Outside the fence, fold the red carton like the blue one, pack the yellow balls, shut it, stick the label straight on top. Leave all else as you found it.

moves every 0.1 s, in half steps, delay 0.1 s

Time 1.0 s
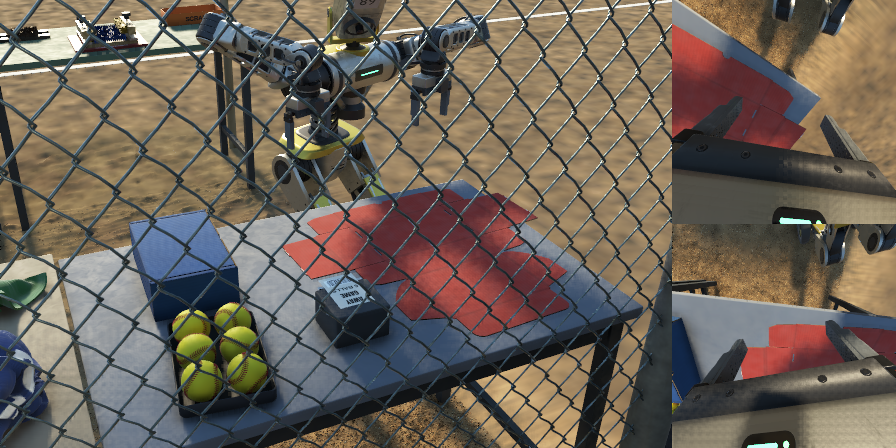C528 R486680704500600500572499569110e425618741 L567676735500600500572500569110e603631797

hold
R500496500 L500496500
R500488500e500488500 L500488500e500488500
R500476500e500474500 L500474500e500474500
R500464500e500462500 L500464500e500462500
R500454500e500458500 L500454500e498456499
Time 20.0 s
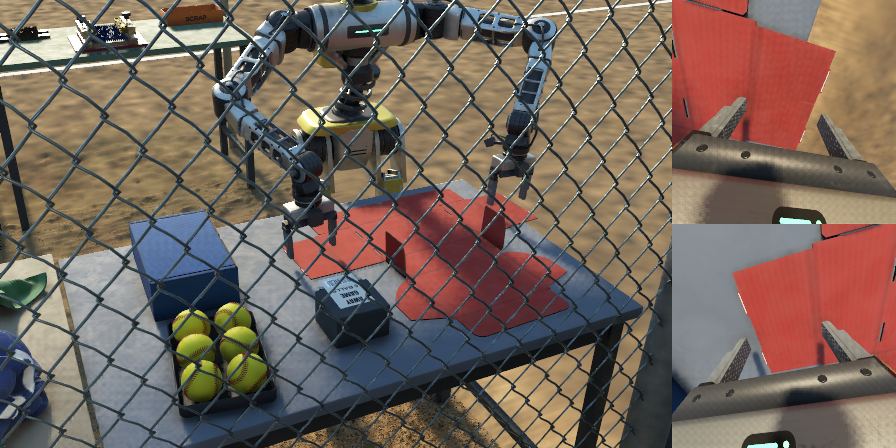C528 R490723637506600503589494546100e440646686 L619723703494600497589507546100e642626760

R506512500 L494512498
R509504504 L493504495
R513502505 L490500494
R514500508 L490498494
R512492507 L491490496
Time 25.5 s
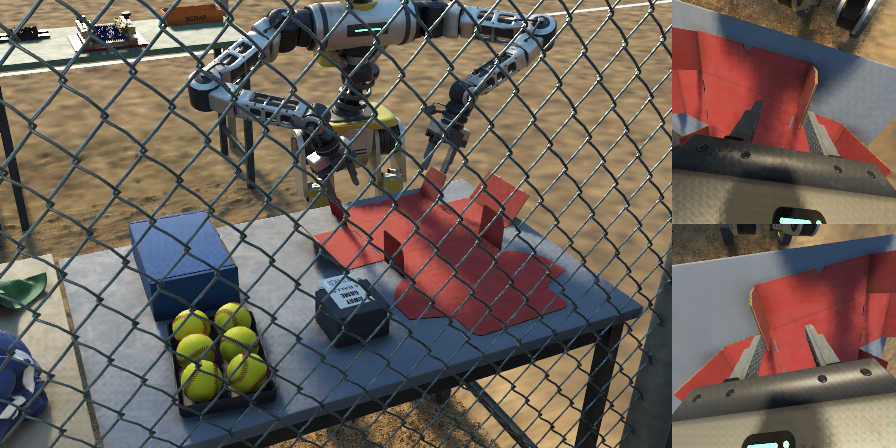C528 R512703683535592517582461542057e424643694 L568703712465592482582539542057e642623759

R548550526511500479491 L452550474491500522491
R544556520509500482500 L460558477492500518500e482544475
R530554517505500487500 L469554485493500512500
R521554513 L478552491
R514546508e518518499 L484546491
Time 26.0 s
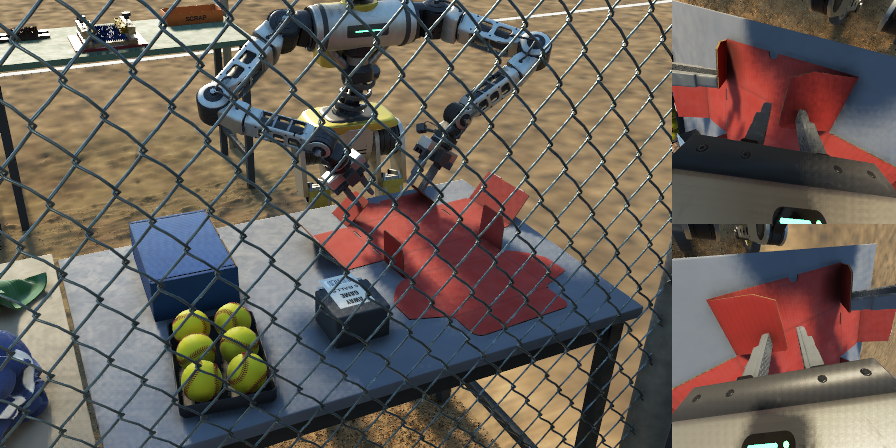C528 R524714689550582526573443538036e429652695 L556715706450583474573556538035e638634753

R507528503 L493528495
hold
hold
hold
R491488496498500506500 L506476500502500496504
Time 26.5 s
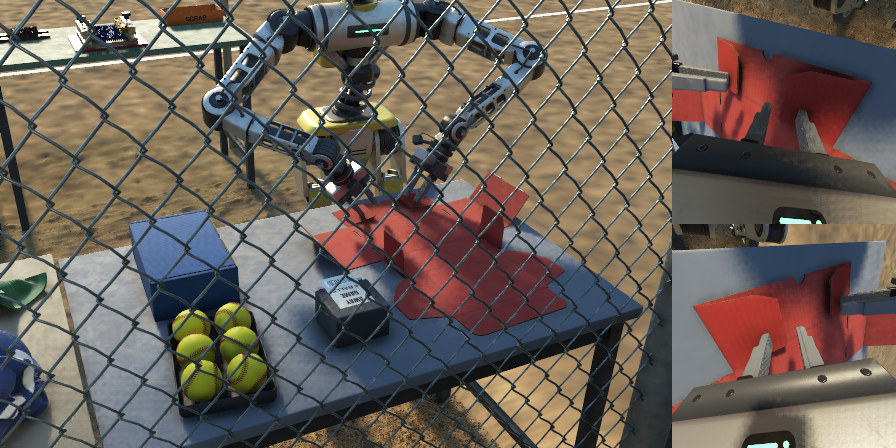C528 R526721690551582526573443538036e431655695 L554721705449582474573557538035e635639752

R481474494495500511503 L514450502503500493510
R469464492489500515500 L528424496505498487500
R463464491484502517500 L543414485508498480500e513424499
R463474489473504517500 L567420463509498467500e499418482
R469488487463508517500e488488504 L589434441512496455500e488422471
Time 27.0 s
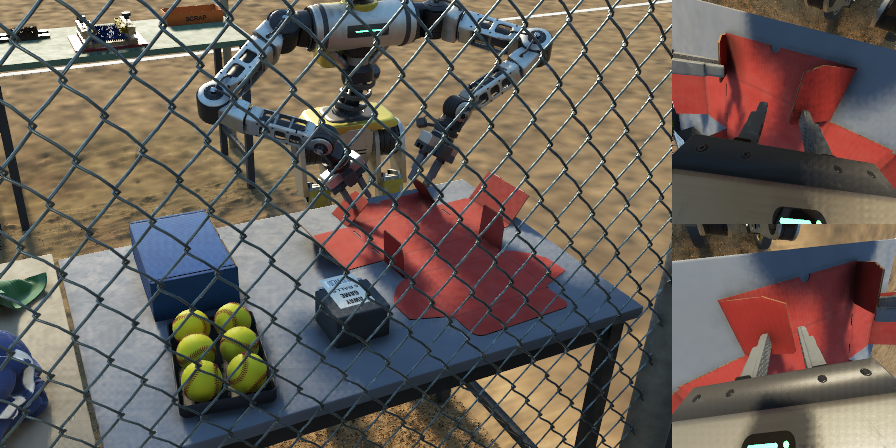C528 R520714689543588520578453541039e428649694 L560707704457587477577549541045e638628753

R471498486455510516500e486496507 L598454419510496454500e477442460
R471500486453512515500 L595472405508496460500e471460456
R473502487452510513500 L585492392504498469500e463482448
R479504487453510509500 L577506387502500475500e456498443
R486504488451508497500 L571512384502500479500e451512441
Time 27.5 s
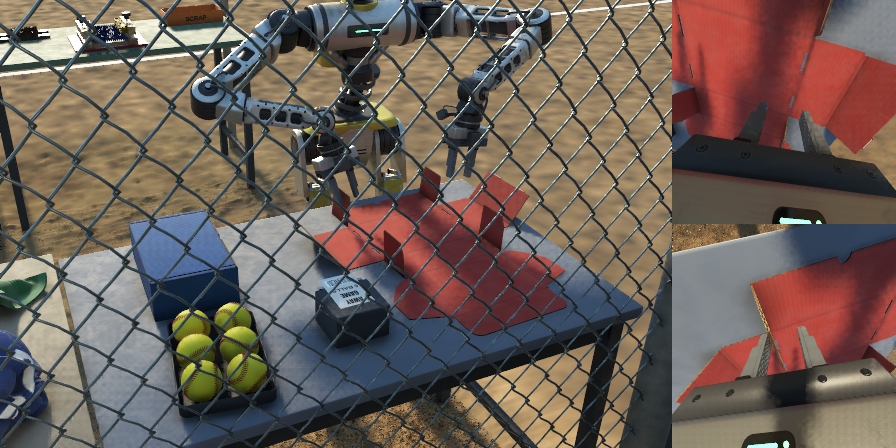C528 R512713685530593480587483547039e424648697 L584696683491598483588516546045e633615742

R492504488451504488496 L565516389501498481497e445518440
R496506490450502484500 L553524407500500485500
R497506490450502484497 L542534431499500487496
R497506492450502484500 L527548455
R498504495452502485500 L516560472498500495497
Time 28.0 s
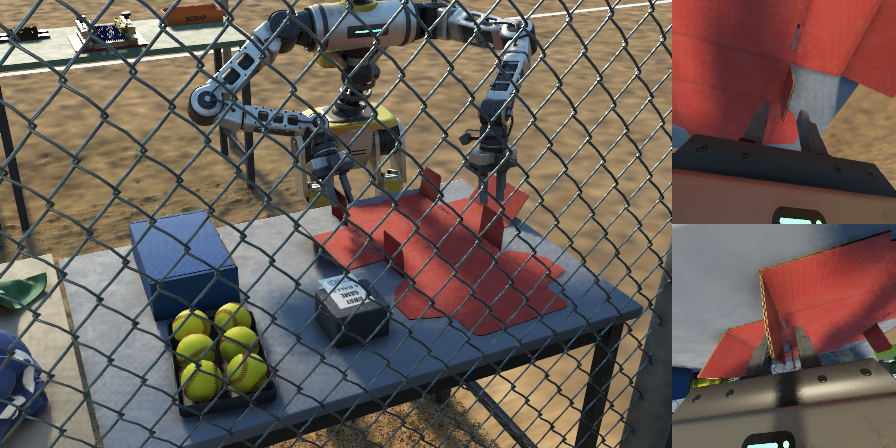C528 R509715683535573441588495547031e421656705 L600701657506599485589501546039e620620729

R499502497460502486500 L507558483
R499500497470500490469 L504548491498500499464
R499500497483500495500 L502526494
R501500498494500498500 L503510499
hold
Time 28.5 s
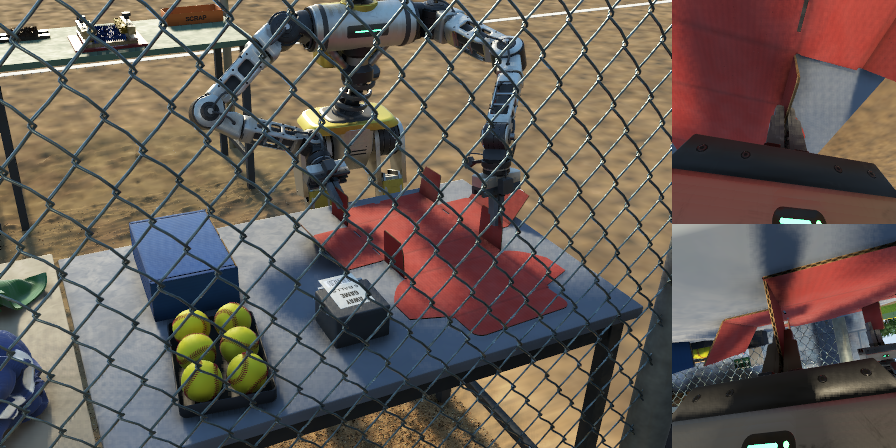C528 R509715682541547422589500546003e420663712 L602712653508598484589500546003e614629725

hold
hold
R502502494505500504500 L500502504492500494500
R503500493510500506500e504488484 L498496510482500491500
R504496491516500509500 L497492514477500486500
R505494489518500509500 L495490517474500485500
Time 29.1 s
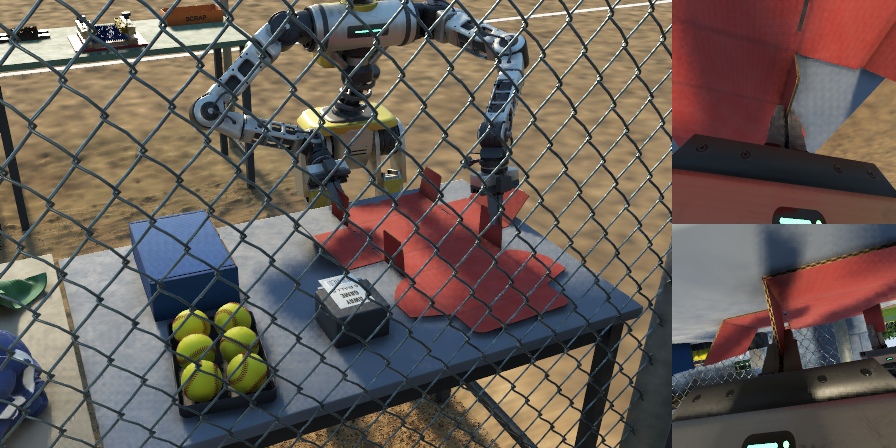C528 R509715681540551424589500546003e421662710 L601712654511597479589500546002e617627727

R505494489520500510500 L493490521472500484500
R505494489521500511500 L490490524471500486500
R506496490523502512500 L487492527480502492500e524500521
R507496488523502512500 L483492530493502497500
R509496484523504512500 L480494533
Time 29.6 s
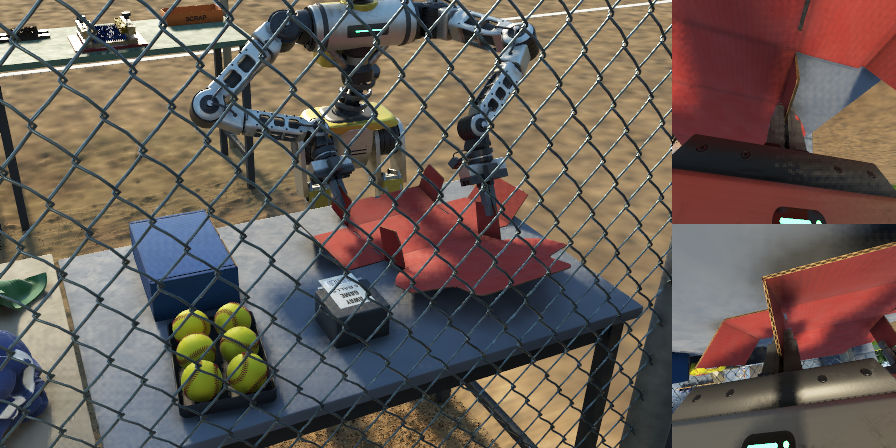C528 R510714679534568436588500547003e422657705 L600708659523587457588500547002e623622731

R508498482525504513500 L473494534
R510498480523506512500 L469498539506506507500
R513500479524506510500e531486467 L466502540510508508500
R514500477524504510500 L462506540516508513500
R514500477522504509500 L461510542523508518500
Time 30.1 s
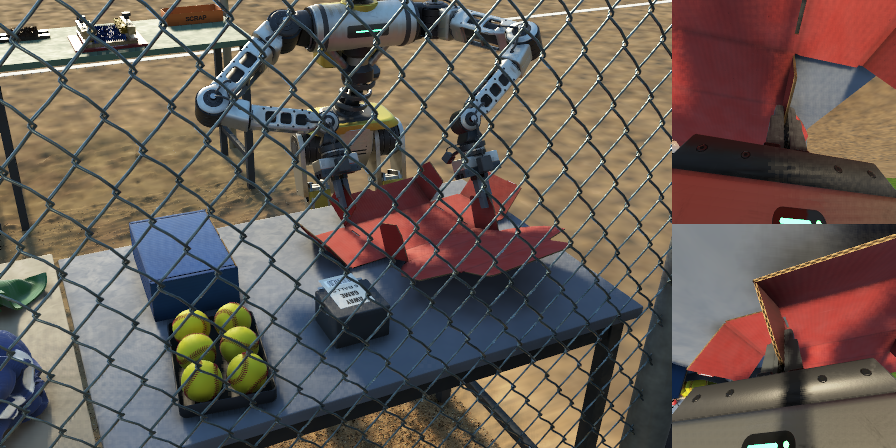C528 R511713677523586455588501548004e427653697 L597707666526587458587498549004e625621734

R515502480522504509500 L462514540525508519500
R515502478522504509500 L464522541525508519500
R515504480521504511500 L465530538525508519500
R517504481520504510500 L468536536525508519500e497508497
R517504481518506508500 L470542535525506517500
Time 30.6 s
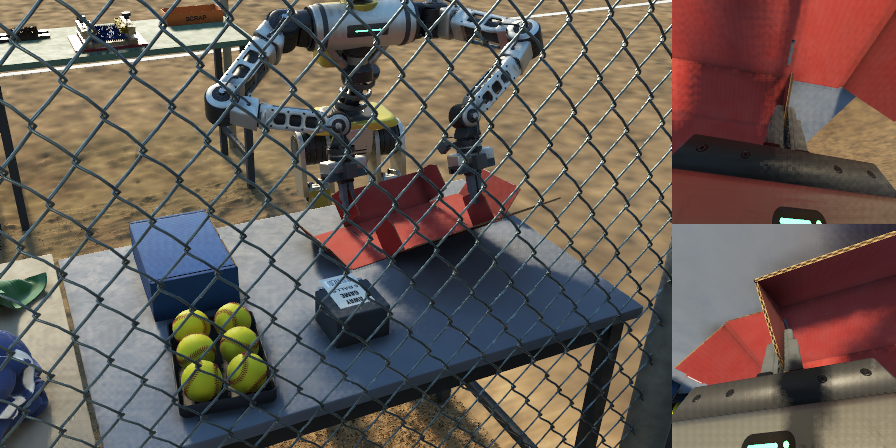C528 R512714673512597478588500548004e435650691 L593708674517594472587498549004e626621735

R515504480518506508500 L474546532524506516500
R516504483517504507500 L478548528522506515500
R515504485516504509500 L482550523517506516500
R515504485515504506500 L484548517514506512500
R514504486511504505500 L487546512513506512500
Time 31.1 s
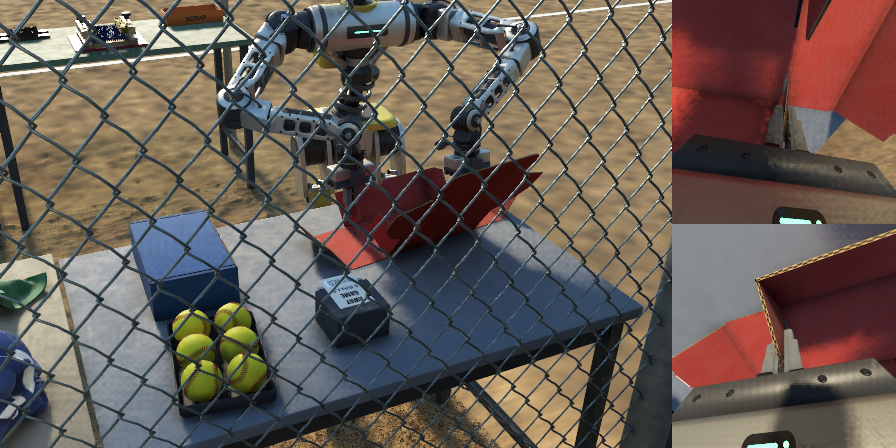C528 R514715671502600496588500548004e443651686 L588712681509599488587498549004e625622734

R511504489506504502500 L490536509
hold
hold
hold
R504502495501498503500 L494526508496500498500
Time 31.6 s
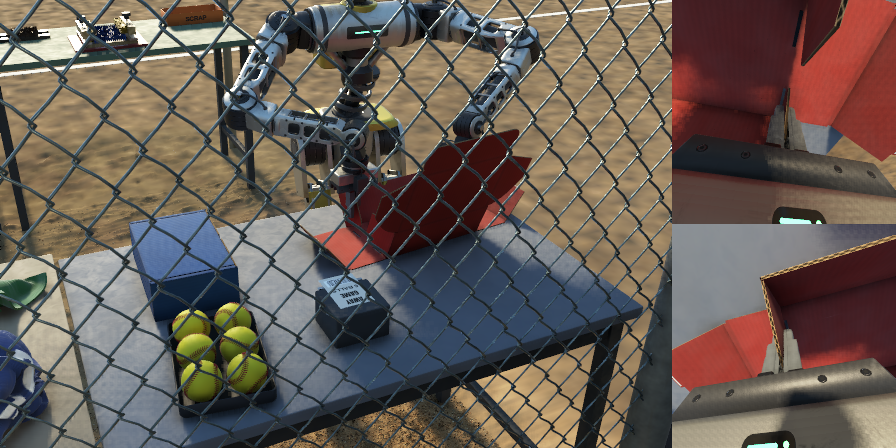C528 R515715669499600503588499548003e446651685 L588715681505599491588500548003e625625734

R502502496505494504500e513492495 L494532510488496493500
R502504496508494506500 L495538513492496494500
R502508494514498508500 L494542515
R503510493519500512500 L493548517
R504510491523500514500 L495546513
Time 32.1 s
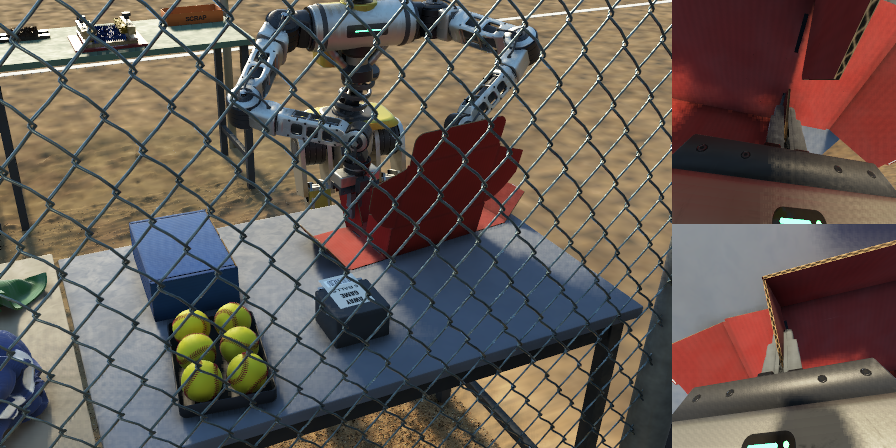C528 R515716669496600508586500550003e449650684 L586718683511598482586500551003e625625734

R505512489526500515500 L498538510
R505514487529500518500
R507516488531500519500
R505516489529500518500
R504516491524500514500
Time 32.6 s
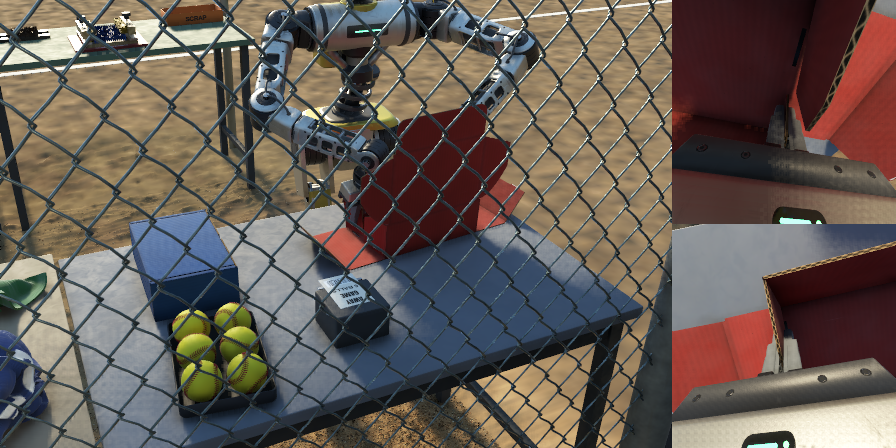C528 R516718666482593531586500550003e464651682 L585722685510598483586500551003e624628733

R502516494517500511500
R502512496508500506500
hold
hold
L502504496500500500500
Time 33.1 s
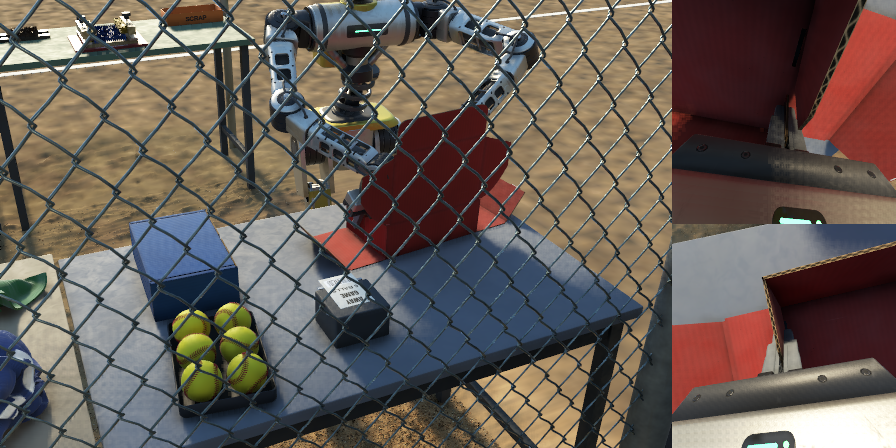C528 R517720665476588541586500550003e474652683 L585722684510598483586500551002e624628733

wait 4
L501502498
hold
hold
hold
L501502498500500500514
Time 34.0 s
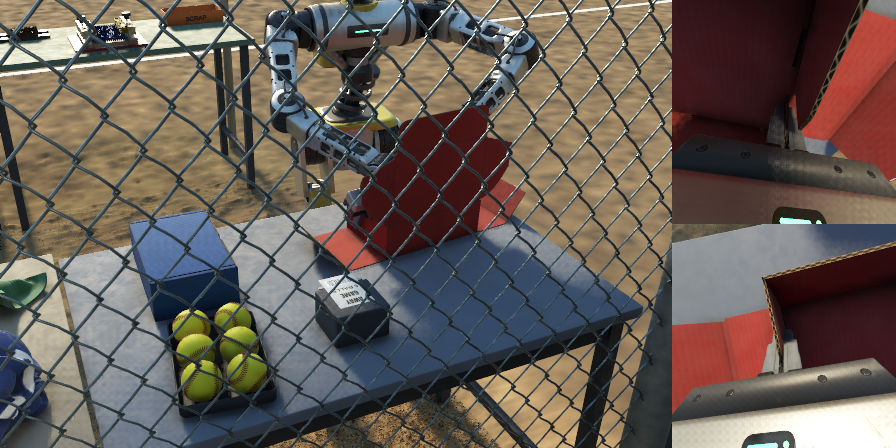C528 R517720665476588541586500550003e474652683 L586722684510598483586500551002e624628733

hold
hold
hold
L500498500502500501500
L501482503508502506500
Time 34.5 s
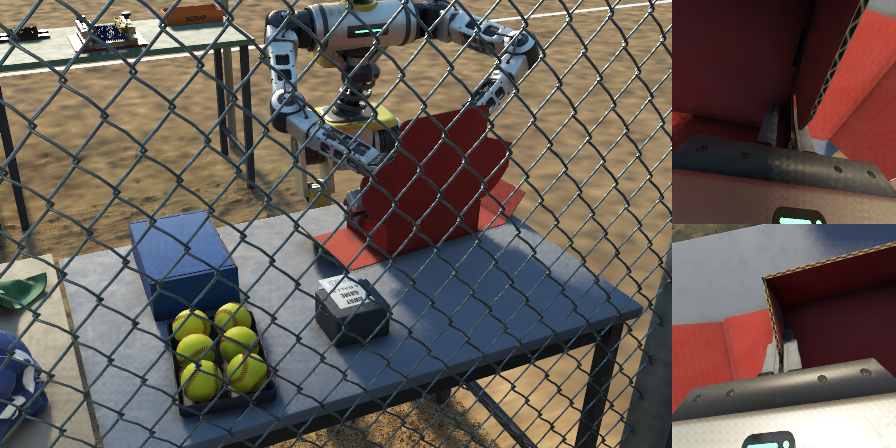C528 R517720665476588541586500550003e474652683 L586722684510598483586500551016e624628733

R497512503 L501458503510502506500
R497514503 L502428501512500507500
R496516505504500502500 L504408502513500505500
R496518505 L511412505512500507500e519450521
R496520505502500501500 L523432514510500506495
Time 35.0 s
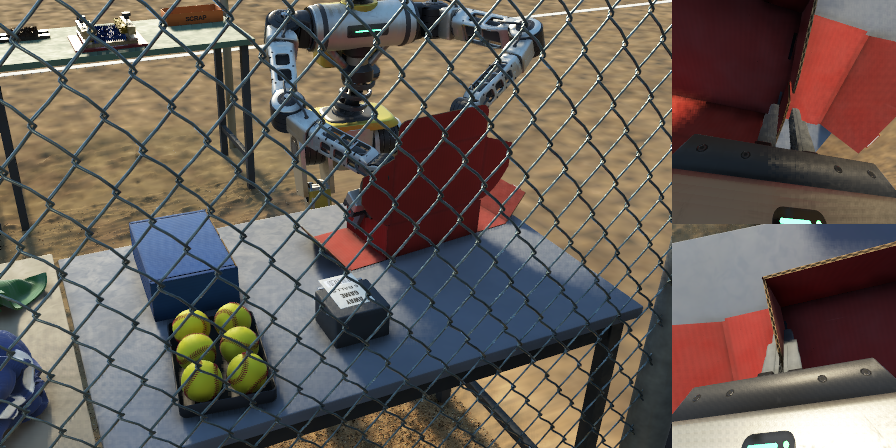C528 R517720665476588541586500550003e474652683 L586705685505600492587500550016e628620736

L544462531507500505500
R496522505 L565488548
L585502565503500503497
L598508577505500504495
L601512581504500506500e547502612
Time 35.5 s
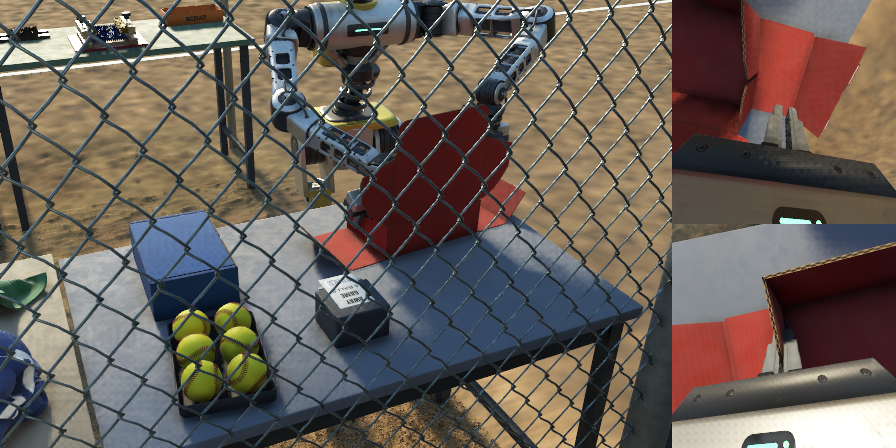C528 R517720665476588541586500550003e475651683 L602698698500600496586502550003e638615751

L595514574502500505495
L575520559
L556530543501500503500
L531556524500500504500
L516578509498500506500
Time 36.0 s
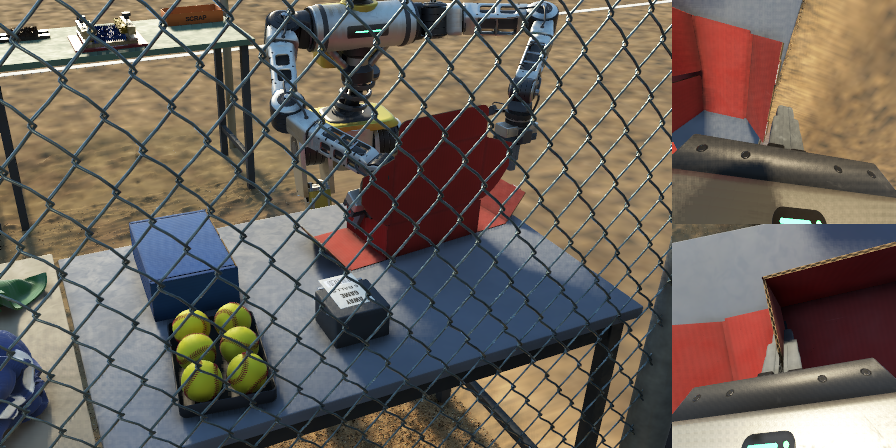C528 R517720665476588541586500550003e474652683 L622704714496600497586505550000e646618776

L502588501498500506500
L492582494496500509500
L471560482488500523500
L450536469478500537500
L438520461474498543500
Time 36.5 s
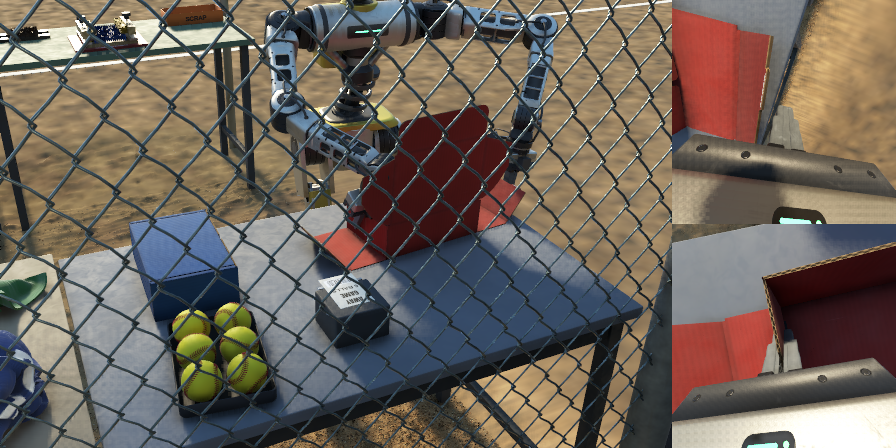C528 R517720665476588541586500550003e474652683 L619723713482598490585520549000e646626773

L438510461475498544500
L458500472481500531500
L478490485489500515500
L489474491
L488460493499500502510
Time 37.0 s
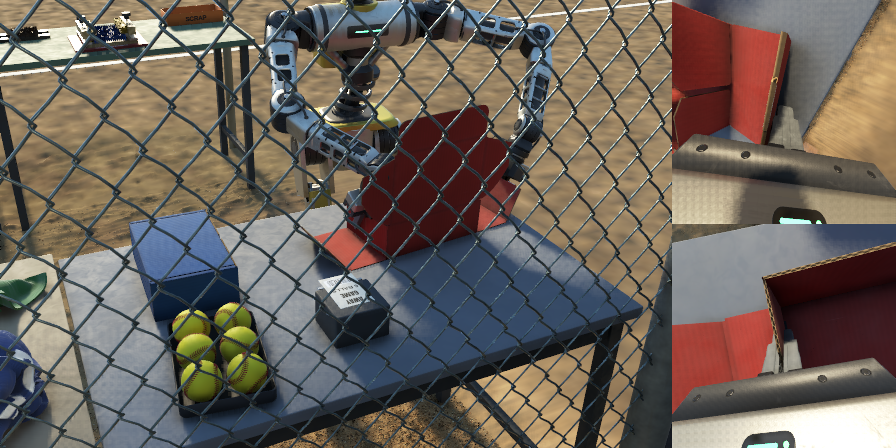C528 R517720665476588541586500550003e474652683 L608724706457587475575550544000e645632775

L489452491
L485448489502500501526
L481450488
L476454484500500500522
L467462480
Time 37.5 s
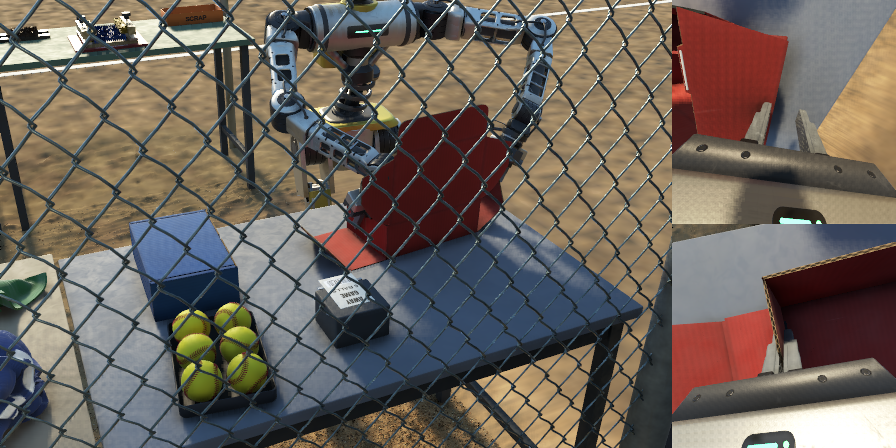C528 R517720665477588541586500551003e474652683 L604711704457587475575550544049e646628777

L461468475
L446474467e494488461
L438480461e490488446
L432492459
L439500464
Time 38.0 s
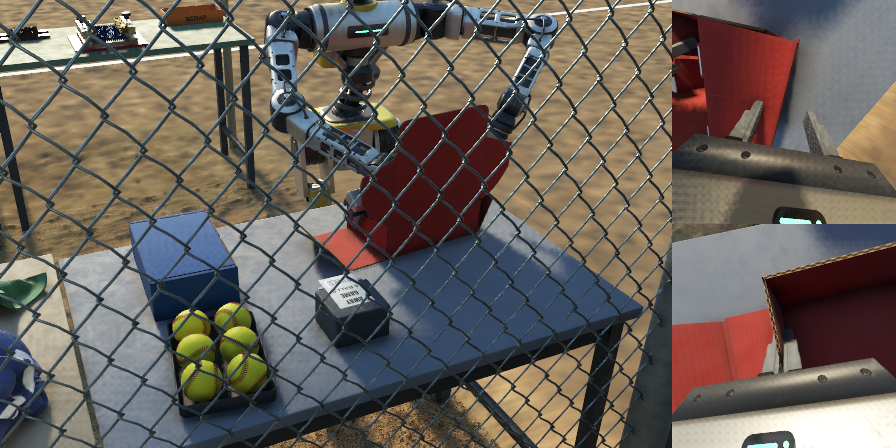C528 R517720665476588541586500551003e474652683 L591703696457587475575550544058e645625770

L462504476
L487504490
hold
L501502498
L495502496
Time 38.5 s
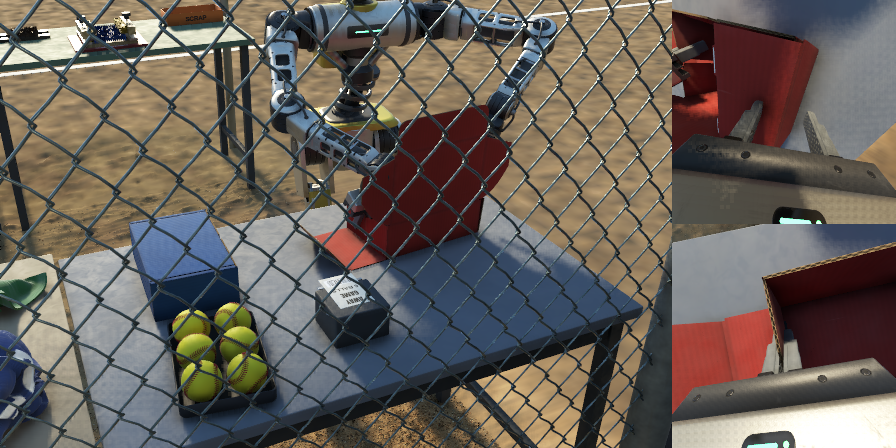C528 R517720665476588541586500551003e474652683 L584703693457587475575550544058e643625762

L476508484504500495500
L457516474507500488500
L462526476518502471500
L481536488528502453494e438474394
L496542494528500449500
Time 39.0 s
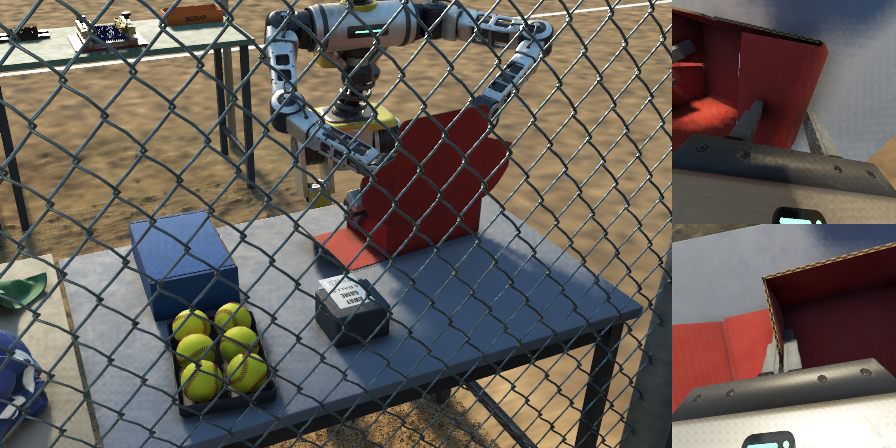C528 R517720665476588541586500551003e474652683 L578707689470594483581534547055e637625750

L503546499525500456489
L507550503518500471500
L506552502511500483490
L511550505506500492490
L510542506502500496490
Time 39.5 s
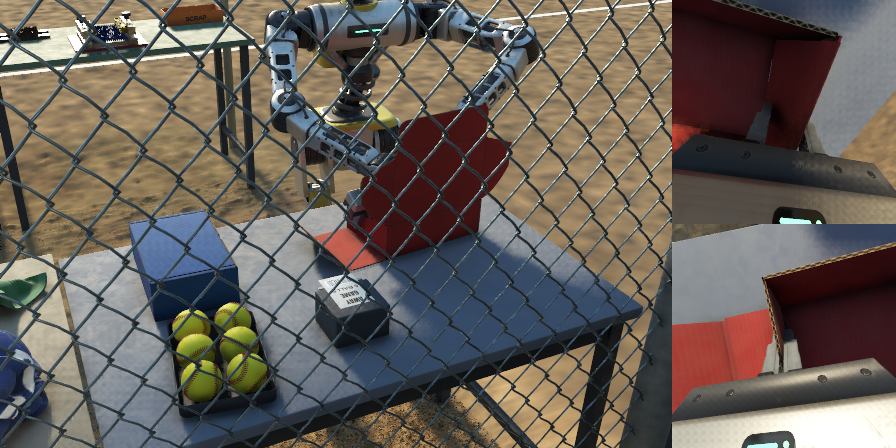C528 R517720665476588541586500551003e475652683 L579717689501600500586499550034e623624732

L517536511506500492483
L519532512510498487490
L511524509508498490490
L508518506504500495492
L503516503
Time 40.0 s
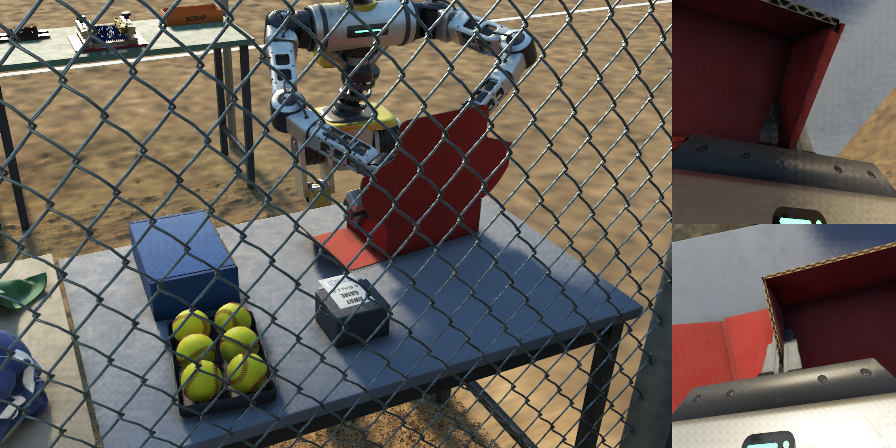C528 R517720665476588541586500551003e475652683 L582722691506600503586494550013e622626731

L503518503
L503526508
L504538510
R496518505 L505546515506498496506e488520493
R496514505 L508548518
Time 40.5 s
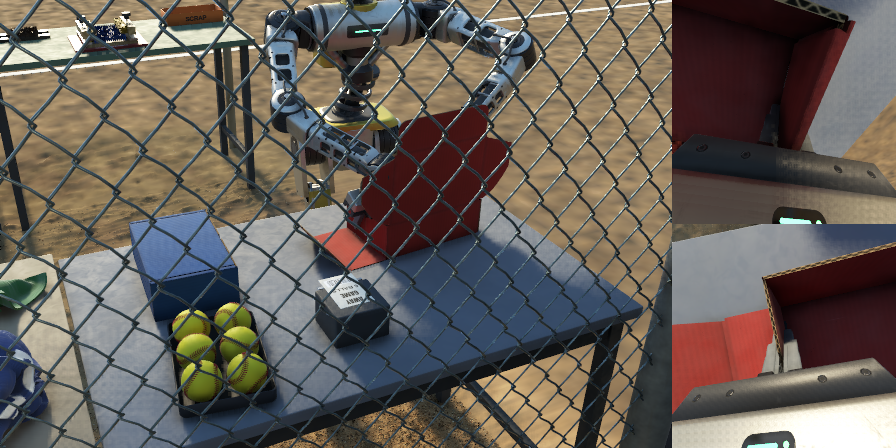C528 R517720665476588541586500551003e475652683 L582724691506600502586494550014e621628731

R496512505 L508544516
L508542516
hold
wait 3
R501502498500500500500
hold
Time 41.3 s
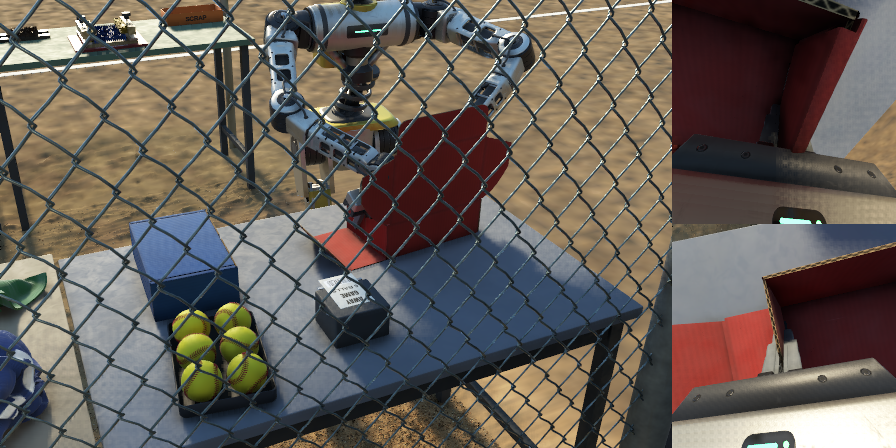C528 R517720665476588540586500551003e474652683 L582725691506600503586493551013e621628730

hold
hold
R501502498502500501524 L508526516
R502500496500500500500 L508514516
R502482494488500493500 L507512516
R501458492474502485500
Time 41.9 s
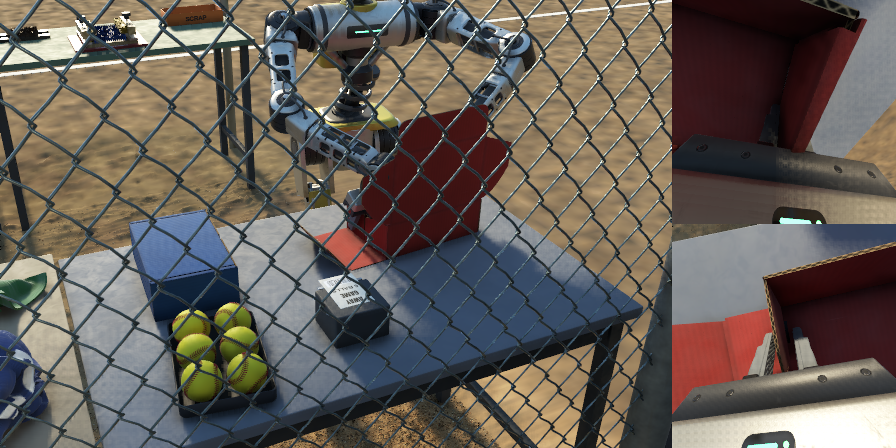C528 R517720664477589540586500551026e474652683 L583725691506600503586493551014e621628730

R502430484460502477500 L506512511
R504416476452500474496
R491426468460500477500
R470450462475500483493
R439478443489500491500
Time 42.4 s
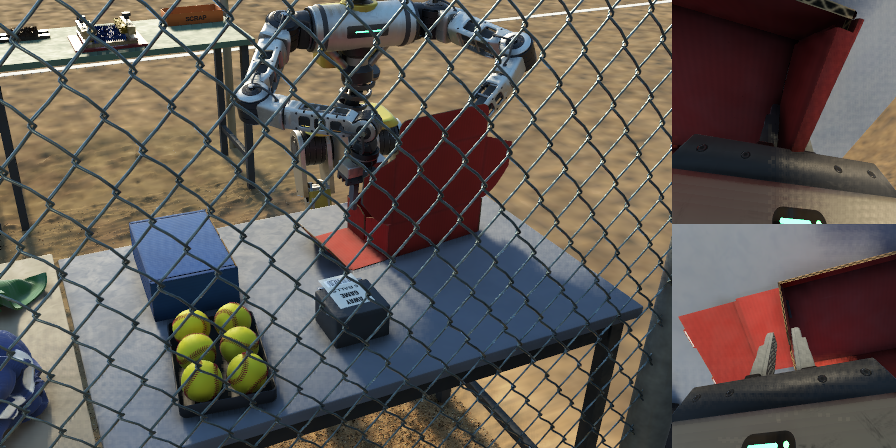C528 R517703659495600508586500550023e453645681 L583725692506600503586493551013e621628731

R412496425496500494493e441480512
R392504415500500496500e444482516
R389506413500500496493e455484514
R402510423499500497500
R422518438499500497500
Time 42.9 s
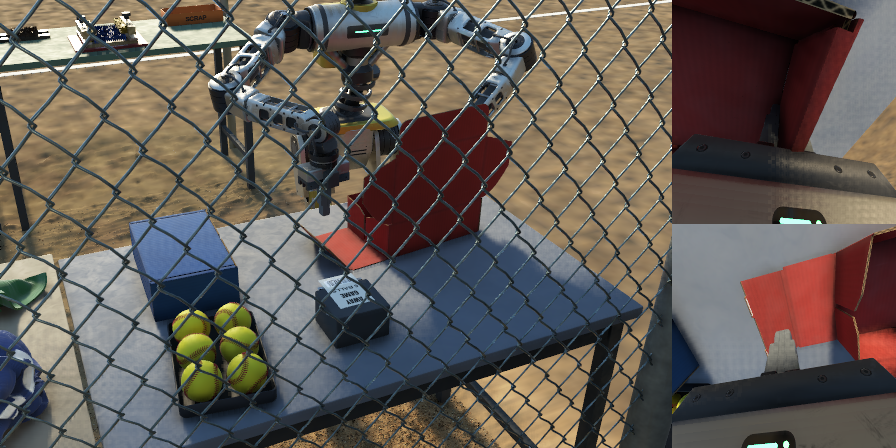C528 R494700640502600503587497550000e438640685 L583725692506600503586493551013e622628731

R450540460500500496500
R472566478502500494500
R492586492504500495500
R504592500506500492500
R527574513511500479500
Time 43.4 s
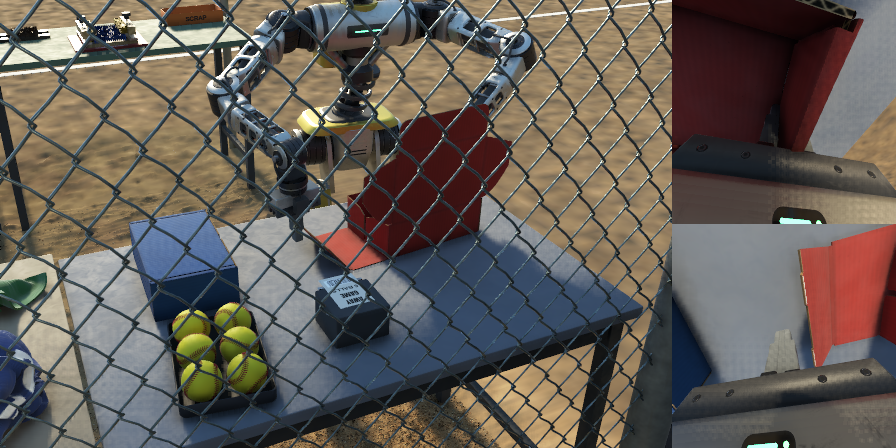C528 R482713630506600504586492550000e438644686 L583725692506600503586493551013e622628731

R548550526518500466500
R563528537525500456500
R568514539525500454500
R549502527518500466500
R527490513509500482500
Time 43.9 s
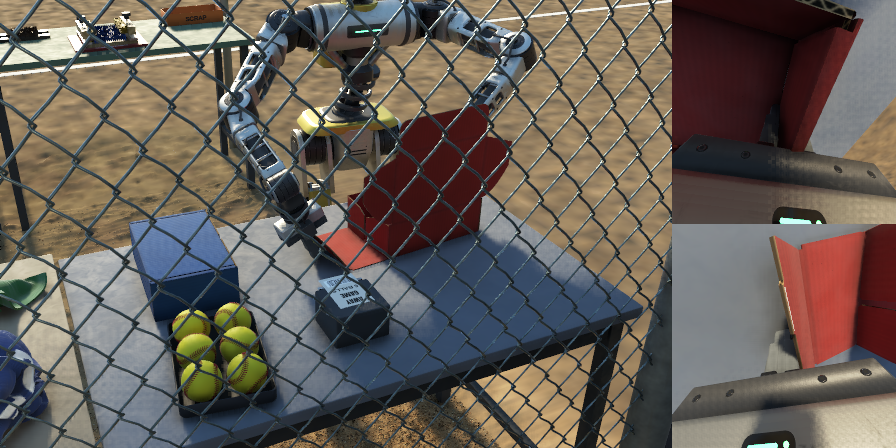C528 R494725637536591521579458546000e445654688 L583725692506600503586493551013e622628731

R512474507
R510460506501500498510e477482497
R511450505
R515448506500500500526
R520450508
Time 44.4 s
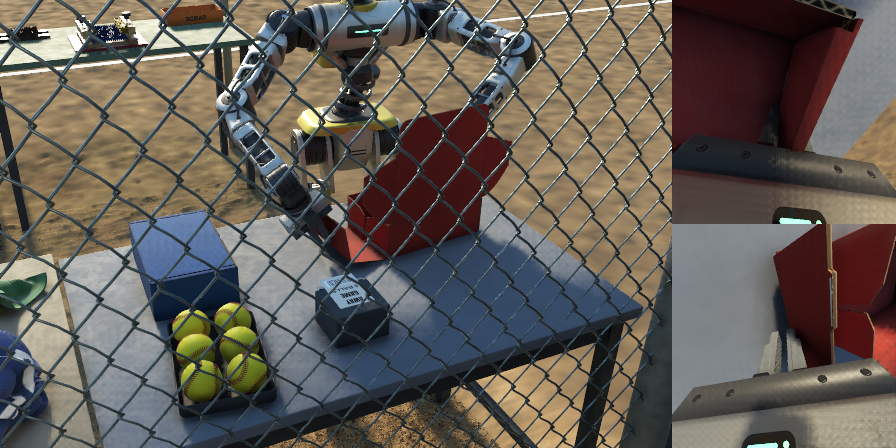C528 R499717640543587525575450544010e442652688 L583725692506600503586493551013e622628731

R525456513500500500522
R532462517
R541466521
R553474528
R564482533
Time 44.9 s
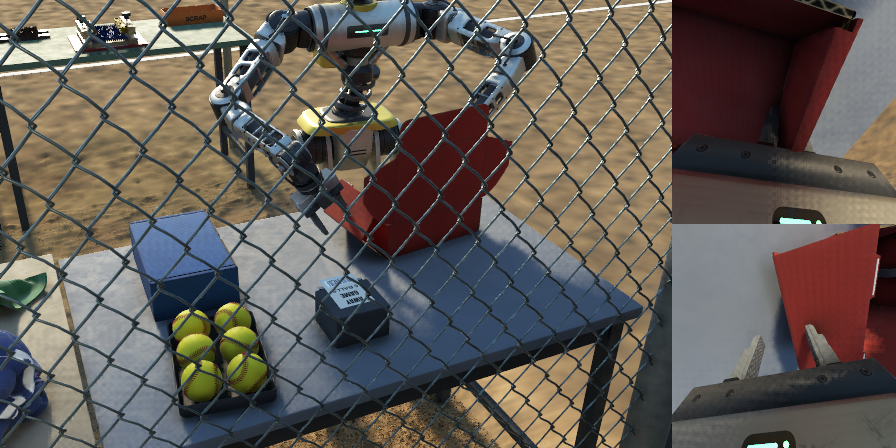C528 R506706644543587524575451544058e439649688 L583725692506600503586493551013e622628731

R569492537
R564500535e520504493
R538504522
R512502507
R503502499
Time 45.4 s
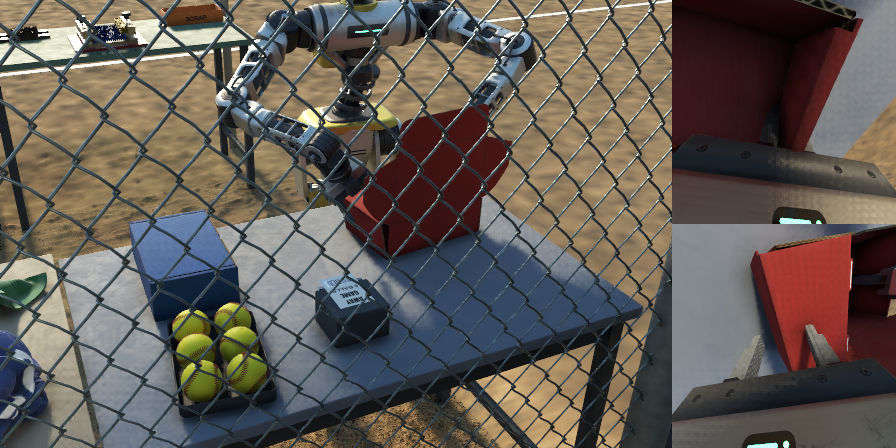C528 R521703652543587525575450544058e443650686 L583725692506600503586493551013e622628731

hold
R504502502
R525508513498500506500
R544516525495500513500
R541526521483500530500
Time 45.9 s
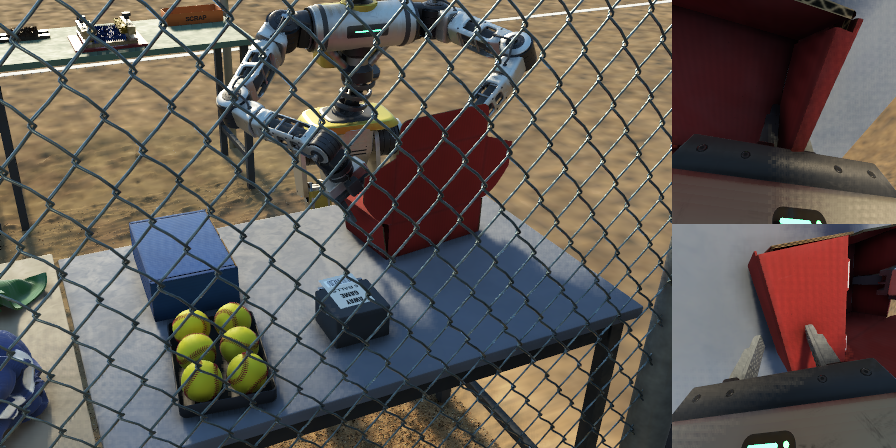C528 R522704653542587524576451544058e444650686 L583725692506600503586493551013e622628731

R520534510474500548494
R506542502471500551500
R499546497475500544489
R492548494483500530500
R490548494491500518485
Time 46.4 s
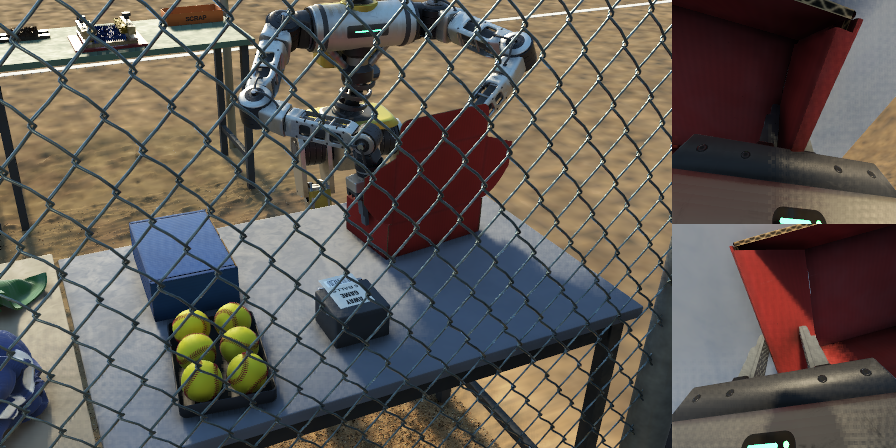C528 R528712656508600505586490550041e457649682 L583725692506600503586493551013e622628731

R486546492494500510500
R487544495497500507490
R478538491498502510488e504504502
R478530491495500513490
R482520492495500511500
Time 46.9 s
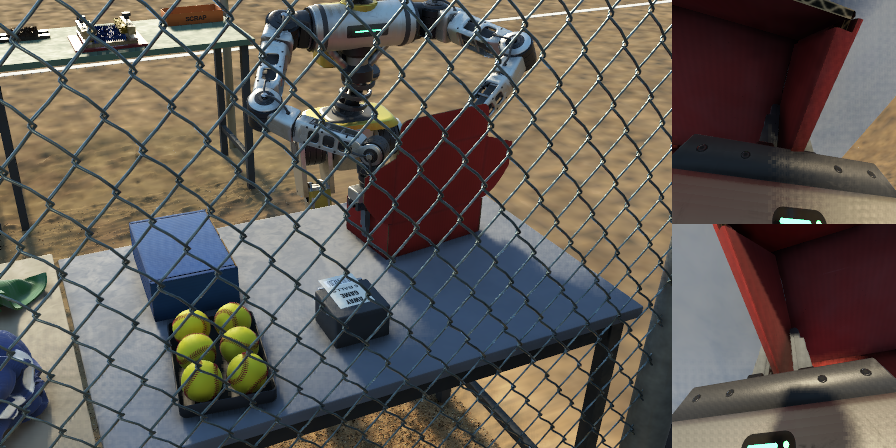C528 R525721654498600498586503550018e461651682 L583725692506600503586493551013e622628731

R487520495
R484530496500502506500
R481540499
R478546500
R476548501
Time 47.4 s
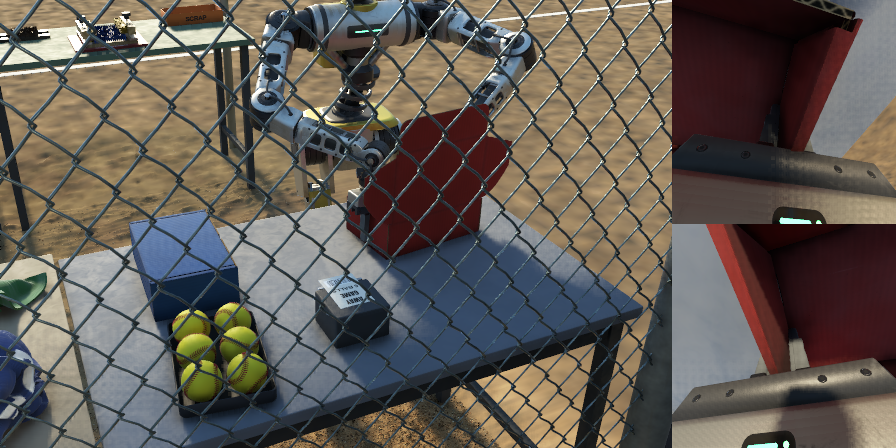C528 R524724654495600496586507551014e462651683 L583725692506600503586493551013e621628731

R474546500498502506506
hold
hold
hold
hold
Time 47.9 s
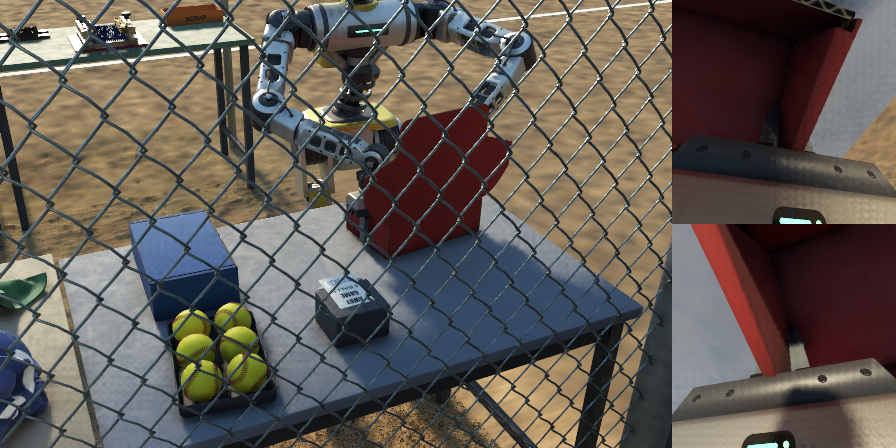C528 R524725654494600496586507550014e462652683 L583725692506600503586493551013e621628731

hold
R487518499498500504500 L503504503
R494498498498498504500 L499496502
R487494490498492504500 L481494505503494497500
R473494480498486504500 L458494508503488497500
R462496471497480503500 L435498512502482496500
